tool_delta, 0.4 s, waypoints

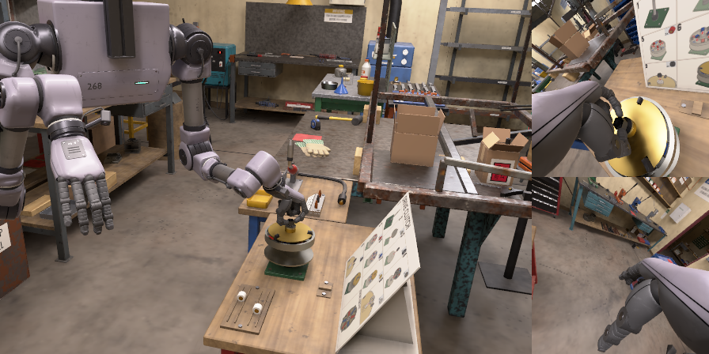R -299 378 771, 0 100 0, 58 0 -82, 96, tips 15 -12 123, 26 105 124, 5 106 125, -16 106 122, -40 102 103. L 100 628 1250, 0 100 -1, -77 0 -64, 10, tips 15 -27 108, 22 -62 109, 5 -43 74, -11 -40 66, -27 -38 59. Base. Camera 778, 1 36 93, 100 -4 0

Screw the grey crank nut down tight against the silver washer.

R500499500500500500500 L501498501500499566490t501494498i500505498m500500497r500500498l500500498 B500500500
